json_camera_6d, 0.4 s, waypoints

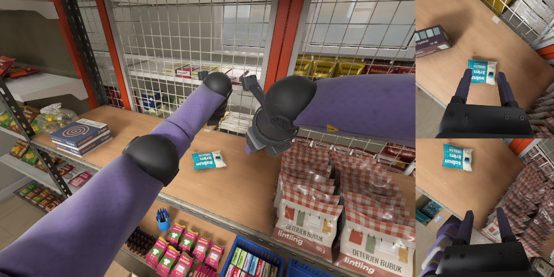R 111 14 396, 5 33 94, 90 -43 10, 40. L 2 -56 574, -11 33 94, 98 -10 15, 44. Camera 443, 0 -83 -55
{"right": {"position": [0.111, 0.014, 0.396], "rotation": [-0.437, -0.843, 0.314, 0.898, -0.428, 0.100], "gripper": 0.040}, "left": {"position": [0.002, -0.056, 0.574], "rotation": [-0.139, -0.941, 0.310, 0.984, -0.096, 0.148], "gripper": 0.044}}

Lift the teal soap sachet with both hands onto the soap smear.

{"right": {"position": [0.119, -0.001, 0.441], "rotation": [0.091, -0.983, 0.161, 0.993, 0.077, -0.093], "gripper": 0.040}, "left": {"position": [0.002, -0.056, 0.574], "rotation": [-0.139, -0.941, 0.309, 0.984, -0.097, 0.148], "gripper": 0.044}}
